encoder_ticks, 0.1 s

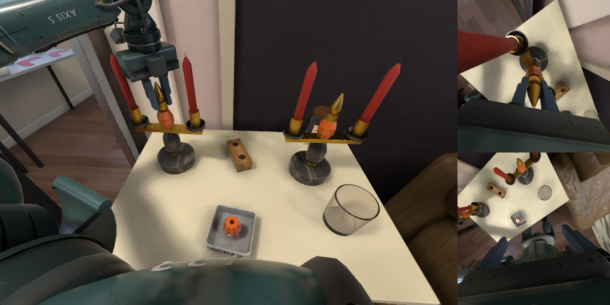R joints 157 7 -115 64 155 -110 53, 351 -34 492, 0 0 -100, 0 -100 0, 110. L joints 122 71 -106 105 -76 102 102, 408 368 216, 0 0 -100, 93 -36 0, 25. Torso joints 492. Base. Head 26 45. Camera 103 35 455, 64 31 -70, 43 -90 0
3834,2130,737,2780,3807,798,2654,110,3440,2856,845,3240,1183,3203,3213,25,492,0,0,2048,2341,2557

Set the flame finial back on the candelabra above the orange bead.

3834,2130,736,2781,3807,799,2654,110,3442,2857,834,3242,1182,3196,3030,16,493,0,0,2048,2341,2556
